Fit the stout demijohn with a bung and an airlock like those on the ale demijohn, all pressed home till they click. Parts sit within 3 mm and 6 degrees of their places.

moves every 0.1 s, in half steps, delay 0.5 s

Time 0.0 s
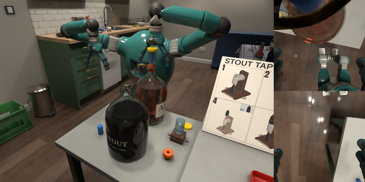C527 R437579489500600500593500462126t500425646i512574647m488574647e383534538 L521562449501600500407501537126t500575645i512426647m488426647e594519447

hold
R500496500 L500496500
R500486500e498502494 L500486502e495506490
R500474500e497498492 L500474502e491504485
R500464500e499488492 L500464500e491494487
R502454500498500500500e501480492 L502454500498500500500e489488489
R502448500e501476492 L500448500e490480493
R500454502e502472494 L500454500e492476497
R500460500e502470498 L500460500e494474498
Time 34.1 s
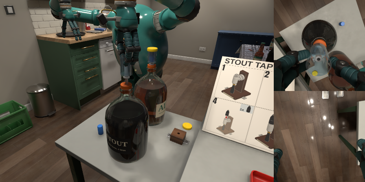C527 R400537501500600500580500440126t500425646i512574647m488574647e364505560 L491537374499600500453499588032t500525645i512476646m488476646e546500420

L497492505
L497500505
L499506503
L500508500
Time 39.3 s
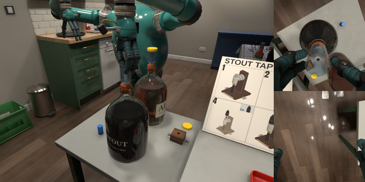C527 R400537501500600500580500440126t500425646i512574647m488574647e364506560 L490543375499600500453500588042t500529645i512470646m488470646e548503419

L498458501
L493434504502504499500
L482416508500508500500e465446508
L467406513499510498500e453428518
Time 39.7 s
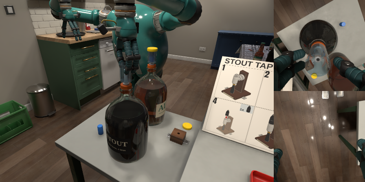C527 R400537501500600500580500440126t500425646i512574647m488574647e364506560 L490543375499600500453500588048t500533645i512468646m488468646e548503419

L458402518499508498500e443422524
Re500500500 L455404522500508500500e436424530
L453408524500508500500e432428538
L451408529500508500500e422434543
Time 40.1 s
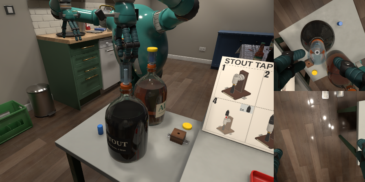C527 R400537501500600500580500440126t500425646i512574647m488574647e364506560 L489532375499600501455498589048t500533645i512468646m488468646e545499420

L447416537500508500500e420450546
L441434550500510500500e431458545
L445470555499508498500e468468532
R500500500 L461520547497506499500
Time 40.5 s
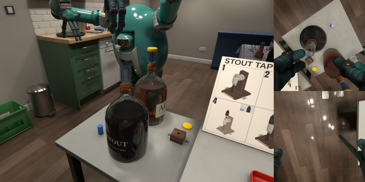C527 R400537501500600500580500440126t500425646i512574647m488574647e364506560 L480511379499600501461499592048t500533645i512468646m488468646e533483425

L475562538500506500500
L486584532501508502500
L490596527501508502500
L494604521501508502500
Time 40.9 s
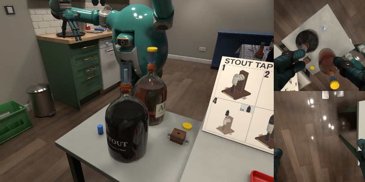C527 R400537501500600500580500440126t500425646i512574647m488574647e364505560 L468494388499600501467499594048t500533645i512468646m488468646e516470434

L497606516500508500500e533532478
L498608511502508499500e524530483
L497610509503508501500e518544477
L497610505501508502500
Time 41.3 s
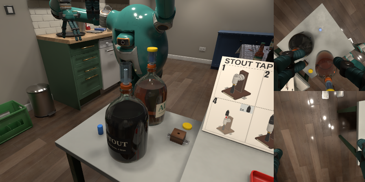C527 R400537501500600500580500440126t500425646i512574647m488574647e364505560 L463508397500600500472500596048t500533645i512468646m488468646e524471432

L497606503500508500500
L497606503500508500500
L496608501500508500500
L497608497500508500500
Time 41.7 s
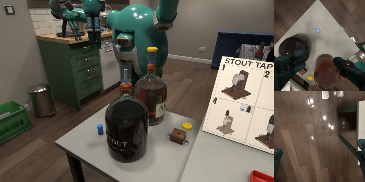C527 R400537501500600500580500440126t500425646i512574647m488574647e364505560 L462529400500600500478500597048t500533645i512468646m488468646e531478427

L496608495498508501500e488542489
L494610494499508503500e482542491
L493608492501508502500
L492606490500508500500
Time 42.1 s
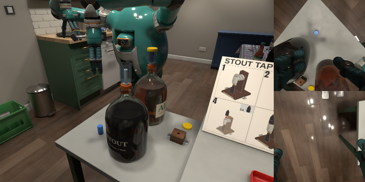C527 R400537501500600500580500440126t500425646i512574647m488574647e364505560 L461556401500600501485499599048t500533645i512468646m488468646e533489422

L492608490500508500500
L492600490498508501500
L492588490498508501500
L493568492
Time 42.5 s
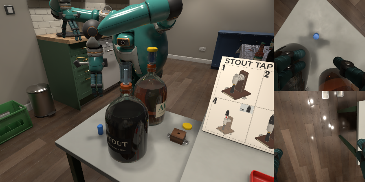C527 R400537501500600500580500440126t500425646i512574647m488574647e364506560 L460577400500600500490500600048t500533645i512468646m488468646e530499420

L496548493500504500500
L497524497
hold
L500500500
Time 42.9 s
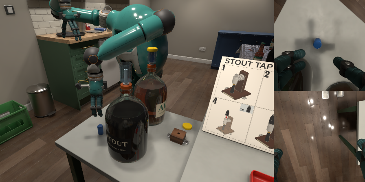C527 R400537501500600500580500440126t500425646i512574647m488574647e364505560 L459600398500600501496499600048t500533645i512468646m488468646e524512419

hold
hold
Le490480501
Le479464505
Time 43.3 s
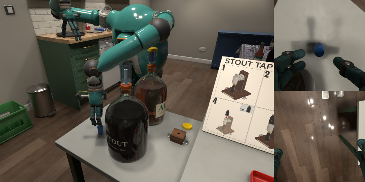C527 R400537501500600500580500440126t500425646i512574647m488574647e364505560 L458611397500600501500499600048t500533645i512468646m488468646e521519419

L498498501e473460507
Le472460510
L501502502e472464511
Le470466512
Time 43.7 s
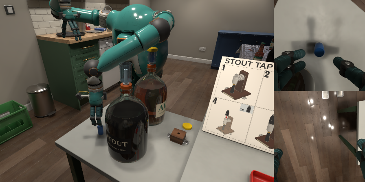C527 R400537501500600500580500440126t500425646i512574647m488574647e364505560 L458611397500600500500500600048t500533645i512468646m488468646e521519419

Le469470515
L500502500e465474516
Le466474518
Le466478518
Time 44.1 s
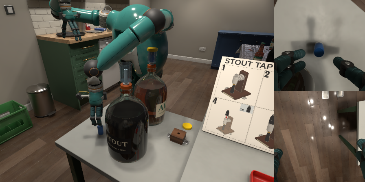C527 R400537501500600500580500440126t500425646i512574647m488574647e363506560 L458611397500600500500500600048t500533645i512468646m488468646e515511421

Le467478520
Le470484518
hold
hold
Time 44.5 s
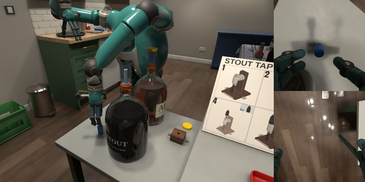C527 R400537501500600500580500440126t500425646i512574647m488574647e364505560 L458611397500600500500500600048t500533645i512468646m488468646e508504424

hold
hold
L500502500
L501514502t500496500i500509500m500505500
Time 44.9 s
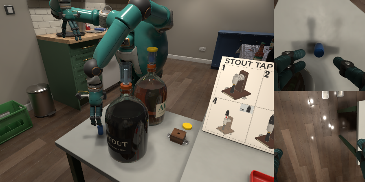C527 R400537501500600500580500440126t500425646i512574647m488574647e364505560 L458611397500600500500500600048t500533645i512468646m488468646e501500428

L501528502e504524494
L499536503i500504500e508534491
L500538500t500496500i500504500m500504500e508538491
L501538502m500504500e508536493
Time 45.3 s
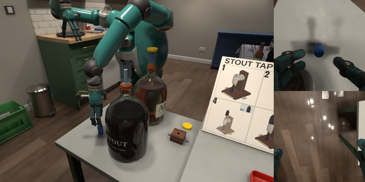C527 R400537501500600500580500440126t500425646i512574647m488574647e364505560 L458611397500600500500500600048t500533645i512468646m488468646e501500428

L501532502t500496500m500504500e508532493
L501518502t500500501i500499500m500500501
Lt500497500i500502500m500502500
Lt500498500i500500501
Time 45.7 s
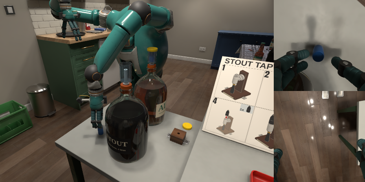C527 R400537501500600500580500440126t500425646i512574647m488574647e364505560 L458617397500600500500500600039t500529645i512475646m488472646e501505427

Li500502500m500503499
Lt500498500i500502500m500503500
Lt500496500i500505500m500504500
Li500505500m500504500
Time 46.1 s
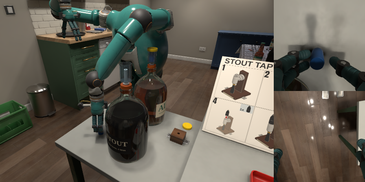C527 R400537501500600500580500440126t500425646i512574647m488574647e363506560 L458623397500600500500500600034t500526645i512476646m488475647e503512426

Lt500496500i500505500m500504500
Lt500496500i500505500m500504500
Lt500496500i500505500m500504500
Lt500501500i500502500m500504500
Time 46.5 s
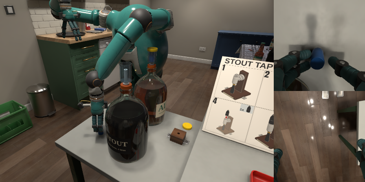C527 R400537501500600500580500440126t500425646i512574647m488574647e364506560 L458623397500600500500500600028t500524645i512478646m488478646e503511426

Lt500499500m500501500
Lt500496498i500503498m500502499
Lt500491497i500505498m500503498
Lt500493498m500503499
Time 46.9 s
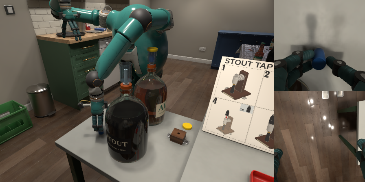C527 R400537501500600500580500440126t500425646i512574647m488574647e364506560 L458623397500600500500500600020t500520645i512483647m488482646e503511426

L500498500
L500484500m500504499e511490496
L502466499e523480492
L506444500m500505498e534464488
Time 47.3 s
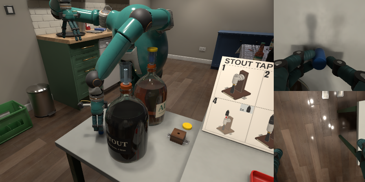C527 R400537501500600500580500440126t500425646i512574647m488574647e364506560 L458623397500600500500500600018t500519645i512485646m488484646e503511426

L508426499e544456487
L510412499t500494498i500505498e555454488
L512398498e556448492
L516400499e546444499
